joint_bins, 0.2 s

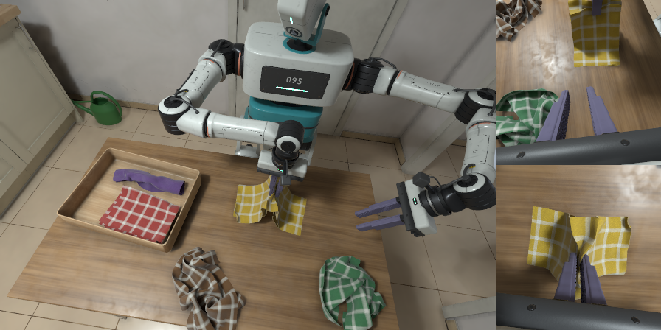R joints 90 15 -84 98 -89 96 89, 409 -7 109, 0 0 -100, -10 -100 0, 8. L joints 110 59 -111 87 -47 74 -72, 491 237 160, -2 -57 -82, -100 3 0, 30. Torso joints 305. Base. Camera 829 -77 800, -59 -3 -80, -14 99 6

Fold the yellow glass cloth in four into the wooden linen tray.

128 128 128 128 128 128 128 10 128 128 128 128 128 128 128 60 128 128 128 128
